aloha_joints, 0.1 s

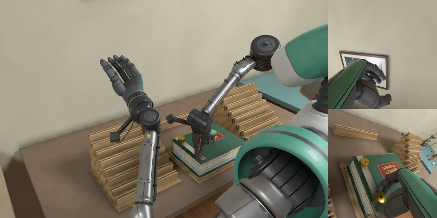R joints 116 9 -120 106 88 -94 157, 416 -46 100, -1 -1 -100, 42 -91 0, 25, tips 15 26 124, 23 65 125, 6 67 127, -10 42 56, -22 42 51. L joints 33 56 -20 129 -18 -31 -64, 558 233 470, 64 23 73, -62 71 32, 34, tips 15 -22 125, 21 -71 125, 4 -72 126, -13 -72 121, -28 -74 110. Torso joints 258. Base. Camera -67 662 738, 60 -64 -48, -72 -69 2
[0.583, 0.975, -0.348, 2.256, -0.306, -0.533, -1.118, 0.36, 0.015, -0.022, 0.125, 0.021, -0.071, 0.125, 0.004, -0.072, 0.126, -0.013, -0.072, 0.121, -0.028, -0.074, 0.110, 2.019, 0.161, -2.098, 1.856, 1.529, -1.639, 2.742, 0.26, 0.015, 0.026, 0.124, 0.023, 0.065, 0.125, 0.006, 0.067, 0.127, -0.010, 0.042, 0.056, -0.022, 0.042, 0.051, 0.258, 0.000, 0.000, 0.000]

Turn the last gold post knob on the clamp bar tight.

[0.586, 0.976, -0.349, 2.257, -0.302, -0.536, -1.119, 0.35, 0.015, -0.022, 0.125, 0.021, -0.071, 0.125, 0.004, -0.073, 0.126, -0.013, -0.072, 0.121, -0.028, -0.074, 0.110, 2.033, 0.300, -2.106, 2.075, 1.218, -1.513, 2.432, 0.39, 0.015, 0.019, 0.124, 0.023, 0.072, 0.125, 0.006, 0.073, 0.126, -0.010, 0.039, 0.059, -0.021, 0.040, 0.056, 0.258, 0.000, 0.000, 0.000]
